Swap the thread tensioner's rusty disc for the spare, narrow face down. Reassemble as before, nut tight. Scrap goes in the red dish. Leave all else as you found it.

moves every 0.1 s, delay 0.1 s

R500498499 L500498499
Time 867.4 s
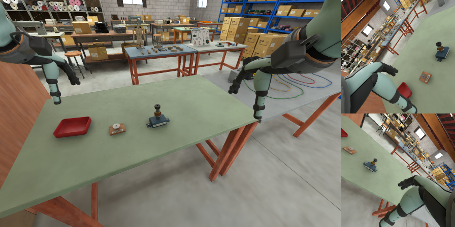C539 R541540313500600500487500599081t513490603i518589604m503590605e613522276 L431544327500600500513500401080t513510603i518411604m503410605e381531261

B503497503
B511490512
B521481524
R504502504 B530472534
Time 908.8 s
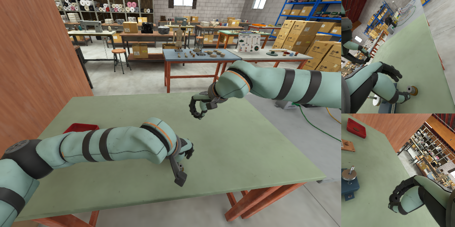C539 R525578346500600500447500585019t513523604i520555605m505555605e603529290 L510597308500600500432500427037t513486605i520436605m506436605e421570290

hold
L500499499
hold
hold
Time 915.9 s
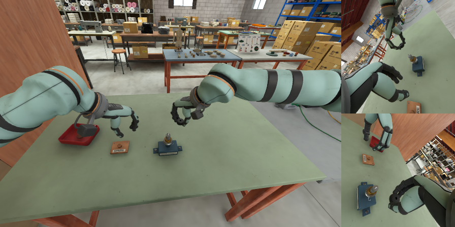C539 R506578334500600500429500570019t513523604i520555605m505555605e595528295 L463576320500600501432501427028t513481605i520440605m505441605e389561274

R478508484500492500500 L454499489e473500466
R490508492 L464499490
R498504497500499501500 L475499493
L487499496
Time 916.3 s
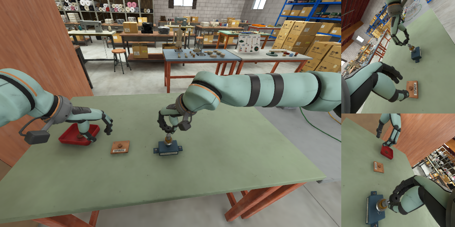C539 R498581329501600500422501563019t513523604i520555605m505555605e589529299 L447576316500600501432501427028t513481605i520440605m505441605e377561259

L495499498
R501499500 L498499499
hold
hold
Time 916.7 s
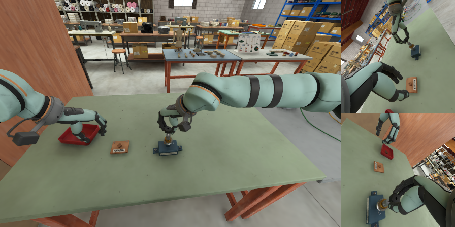C539 R498582329500600500422500563019t513523604i520555605m505555605e589530299 L443576315500600500432500427028t513481605i520440605m505441605e374560256

hold
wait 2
R502499499 L503498499
hold
hold
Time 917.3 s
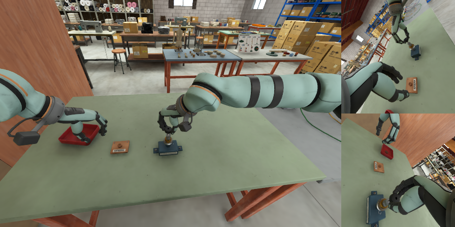C539 R498582329500600500422500563019t513523604i520555605m505555605e589530299 L443576315500600500432500427028t513481605i520440605m505441605e375560256

hold
R501499499
R501500499
R501502499
R501504499 L501499499
R501505499
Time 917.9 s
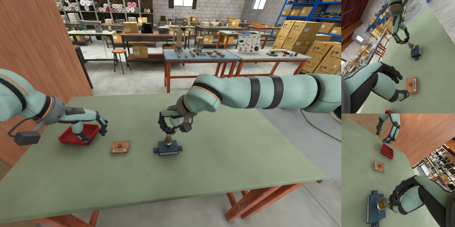C539 R499582329500600500422500563019t513523604i520555605m505555605e589530299 L443576315500600500432500427028t513481605i520440605m505441605e375560256

R500505499500504500500
R501503499500523500500
R501500499500544499500
R501499499500553499500
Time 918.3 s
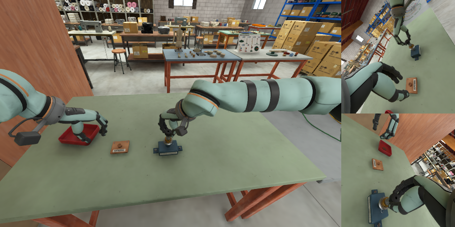C539 R498585329500600499432500574019t513524604i520555605m505555605e588530300 L443576315500600500432500427028t513481605i520440605m505441605e375560256

R501499499501551500500
R501498499501532500500
hold
hold
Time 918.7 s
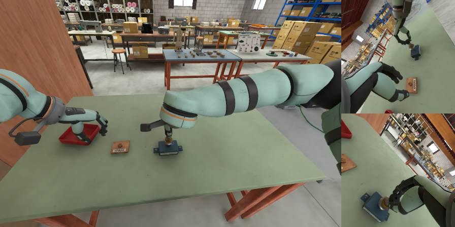C539 R499585329500600500493500600019t513523604i520555605m505555605e574524303 L444576316500600500432500427028t513481605i520440605m505441605e375560256

hold
R501497499500500500500t500508498i499495498
R501495499t500503500i500498500m500499500
R501495500t500499500i500501500m500501500
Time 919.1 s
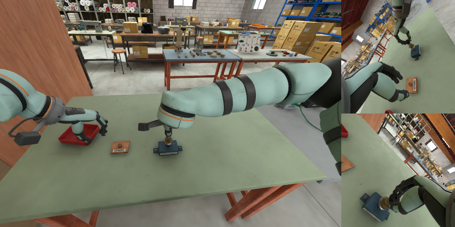C539 R498585329500600500494500600019t513523604i520555605m505555605e573523303 L443576315500600500432500427028t513481605i520440605m505441605e375560256

R500496503t500499500i500501500m500501500
R494497506t500499500i500502500m500502500
R488498509t500500499i500503500m500503500
R489498514t501500499i500504500m500504500
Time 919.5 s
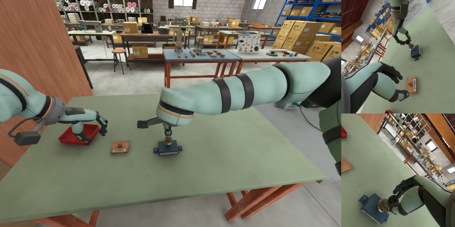C539 R497584330500600500494500600026t512517605i520556605m505556605e572523304 L443576315500600500432500427028t513481605i520440605m505441605e375560256

R496498518t501503499i500502500
R507499517i500501500m500502500
R516499512t498505499
R520499502t495504499
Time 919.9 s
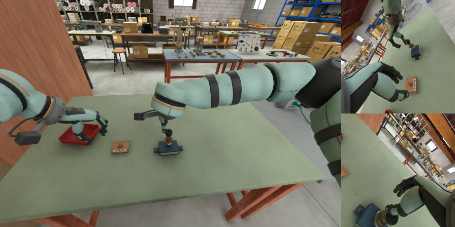C539 R495584337500600500494500600032t517516605i520559605m505560605e571525304 L444576316500600500432500427028t513481605i520440605m505441605e375560256

R520499492t494501499
R513499484t495498500
R504499480t496495501
R494499483t498495501
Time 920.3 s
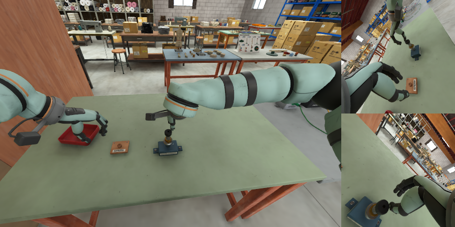C539 R502584335500600500494500600025t512523603i520559605m505561605e576524302 L443576315500600500432500427028t513481605i520440605m505441605e374560256

R486499488t500494501
R483499496
R483499505t505498501
R489499513t506501501
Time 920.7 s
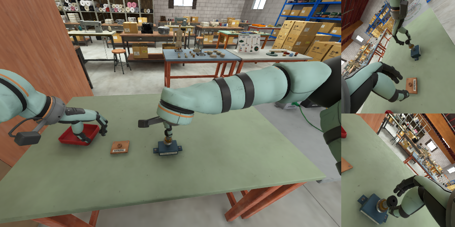C539 R497584331500600500494500600032t507515604i520559605m505561605e572523303 L443576316500600500432500427028t513481605i520440605m505441605e375560256

R497499517t505504500
R508500516t503506500
R516500512t500507499
R520499503t496506499
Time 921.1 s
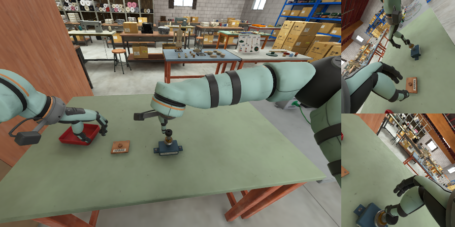C539 R495584336501600500494500600035t515513605i520559605m505561605e570525304 L443576316500600500432500427028t513481605i520440605m505441605e375560256

R521499493t493503499
R514499484t493499500
R505499479t495495501
R494499481t497493501
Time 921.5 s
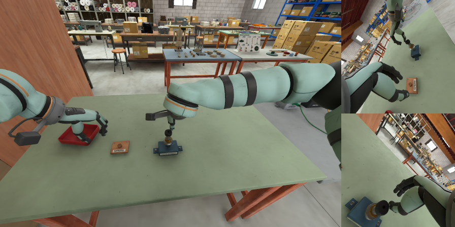C539 R502584335500600500494500600023t513525603i520559605m505561605e576524302 L443576315500600500432500427028t513481605i520440605m505441605e375560256

R486499487t499493501
R483499497t502494501
R483499505t505497501
R489499513t506500501
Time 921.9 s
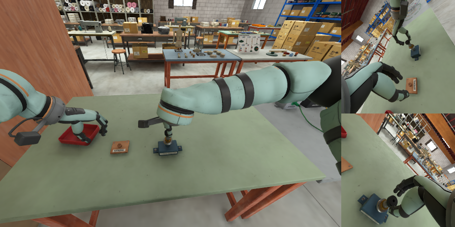C539 R497584331500600500494500600032t507515604i520559605m505561605e572523303 L443576316500600500432500427028t513481605i520440605m505441605e375560256

R498499517t505504500
R508500516t503506500
R516500512t500507499
R520499503t496507499
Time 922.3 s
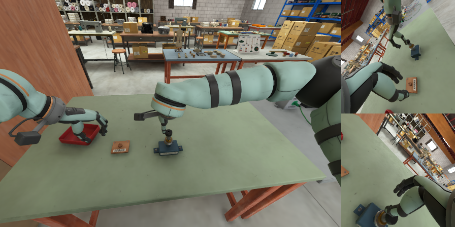C539 R495584337500600500494500600034t518513605i520559605m505561605e570524304 L444576316500600500432500427028t513481605i520440605m505441605e375560256

R521500493
R514499484t492499500
R505499479t494495501
R494499481t497493501
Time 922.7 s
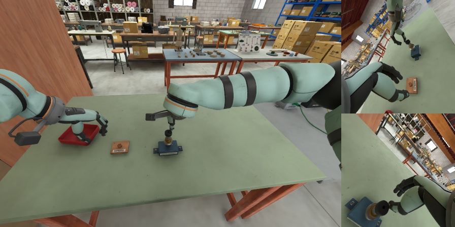C539 R502584335500600500495500600022t513525603i520559605m505561605e576524302 L443576315500600500432500427028t513481605i520440605m505441605e375560256

R488499486t499492501
R491500490t502494501
R497502493t504496501
R501501496t504499501
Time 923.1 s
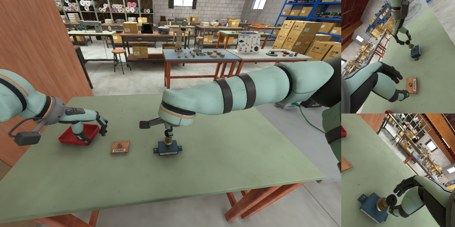C539 R499585330500600500494500600030t509517604i520559605m505561605e573523303 L443576315500600500432500427028t513481605i520440605m505441605e375560256

Rt503501500i500501500m500501500
hold
hold
R500497500t500501500i500501500
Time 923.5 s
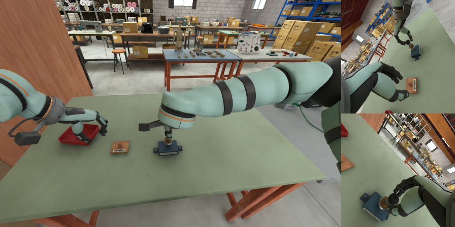C539 R499585329500600500494500600031t513517605i520560605m505561605e573523303 L443576315500600500432500427028t513481605i520440605m505441605e375560256

R498497502
R493497506
R488498509
R489498514
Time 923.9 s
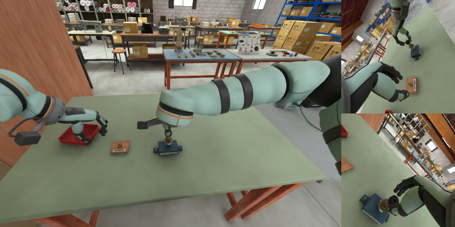C539 R497585330500600500494500600033t512516605i520561605m505561605e571523303 L443576315500600500432500427028t513481605i520440605m505441605e375560256

R495499519e497509504
R506499520t500505499
R517499517t499505499
R524499504t498504499
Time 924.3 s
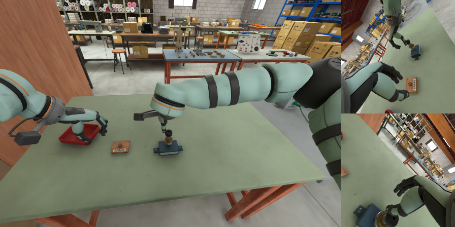C539 R495584338500600500494500600033t515516605i520561605m505561605e570525305 L444576315500600500432500427028t513481605i520440605m505441605e375560256

R524498489t499500500
R516498479
R504499475
R491501479
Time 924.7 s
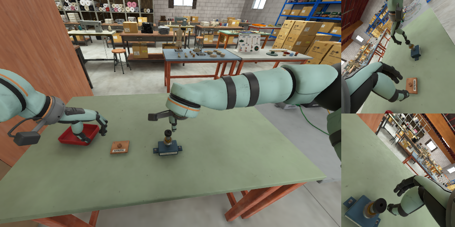C539 R503584335500600500494500600030t513518604i520561605m505561605e577524302 L443576315500600500432500427028t513481605i520440605m505441605e374560256

R484502485
R488501491
hold
R501498499
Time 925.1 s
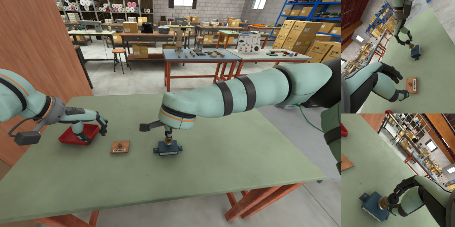C539 R499585329500600500494500600031t513518604i520561605m505561605e573523303 L443576315500600500432500427028t513481605i520440605m505441605e375560256

hold
hold
hold
R500499499500501500500t500504500i500496500m500495500
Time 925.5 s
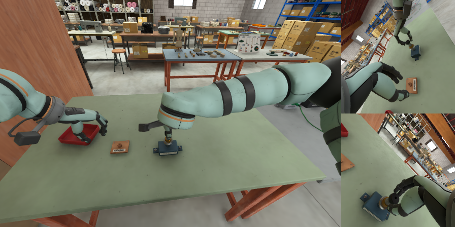C539 R498585329500600500494500600031t513518604i520561605m505561605e573523303 L443576315500600500432500427028t513481605i520440605m505441605e375560256

R501499499500502500500
R501498499500503500500t500504500i500496500m500494500
R501498499500508501500t500504500i500496500m500494499
R501499499500525500500t500499500i500496500m500494500
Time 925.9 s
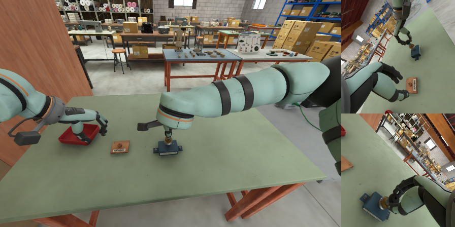C539 R499585329500600500499500600023t513521604i520557605m505556606e572523303 L443576315500600500432500427028t513481605i520440605m505441605e375560256

R500499499500542500500i500496500m500499500
R500499498500550500500t501506499i499499500m500498499
R500499498500552500500t501513497i499497499m500495497e458501502
R501499498500552499500t502517495i499494498m500491496
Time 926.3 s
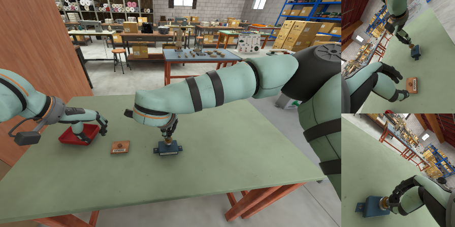C539 R499585329499600500558501582021t512522604i520555605m505555606e559520304 L443576315500600500432500427028t513481605i520440605m505441605e375560256

R502499498500552499500t502515496i499493498
R501498498500552500500t502515496i499493498m499490497
R501499498500552500500
R501499498500551500500t503515496i498493498m499490496
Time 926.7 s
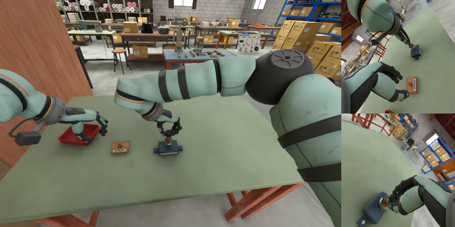C539 R499586329500600500599500516018t511524604i521554605m506555606e545522304 L444576315500600500432500427028t513481605i520440605m505441605e375560256

R501499497500551500500e485510500
R501499497500551500500
R501498497500548500500e498513504
R500498497500530500500t507515496
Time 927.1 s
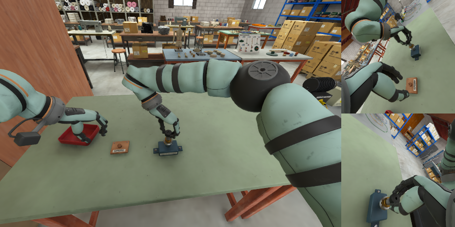C539 R498586329500600500581500442018t509523604i521554605m506555606e539527304 L443576315500600500432500427028t513481605i520440605m505441605e375560256

hold
Rt510516496
hold
Rt508512497i499495498m499492497
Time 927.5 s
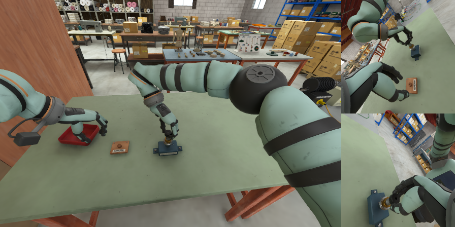C539 R498586329501600500570500428018t508523604i520553605m506555606e539529304 L443576315500600500432500427028t513481605i520440605m505441605e375560256

Rt502504499i499498499m500497499
Rt499499500i499500500m500501500
Rt500498500i500501500m500501500
Rt500498500i500502500m500502500
Rt500497500i500502500m500503500
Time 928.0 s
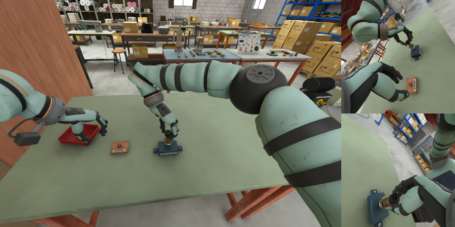C539 R498585329501600500570500428021t507522604i521555605m506556606e539529305 L443576315500600500432500427028t513481605i520440605m505441605e375560256

R501498499t501495500i499506500m500506500
R502494499t503490500i500512500m500510499
R502488499t504488500i499514500m500511499
R504474500t504491501i499509500
